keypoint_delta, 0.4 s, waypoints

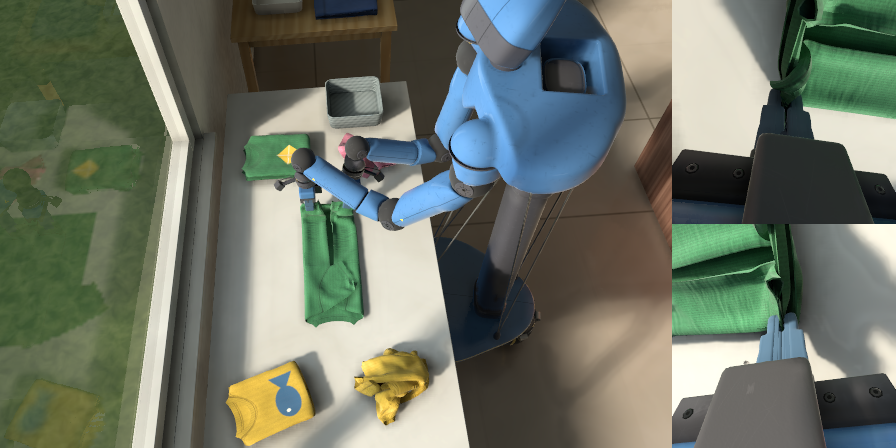R -39 1607 1178, -17 96 -24, -7 23 97, 3. L -163 1607 1175, 0 100 -3, 5 -3 -100, 7. Base. Camera 1676, -4 83 56, 100 5 0

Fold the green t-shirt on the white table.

R499500501501501504501499496 L499500501501500503502499494 B500500500
